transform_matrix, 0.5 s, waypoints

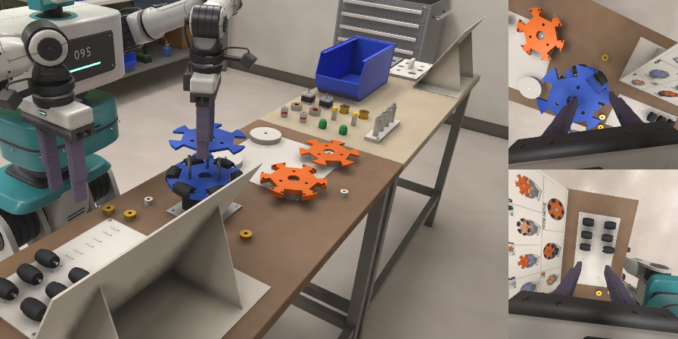R 370 -266 1052, 0 0 -100, -100 6 0, 55. L 470 21 1056, -1 0 -100, 46 -89 0, 75. Base. Camera 1008 -764 1520, -41 78 -48, 87 49 6
right matrix: -0.063 -0.998 0.001 0.370 -0.998 0.063 0.001 -0.266 -0.001 -0.001 -1.000 1.052; gripper: 0.055
left matrix: 0.890 0.456 -0.009 0.470 0.456 -0.890 0.000 0.021 -0.008 -0.004 -1.000 1.056; gripper: 0.075
base: 0.000 0.000 0.000

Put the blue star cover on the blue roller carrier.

right matrix: -0.063 -0.998 0.001 0.370 -0.998 0.063 0.002 -0.265 -0.002 -0.001 -1.000 1.053
left matrix: 0.893 0.450 -0.002 0.472 0.450 -0.893 0.003 0.007 0.000 -0.004 -1.000 1.037; gripper: 0.067
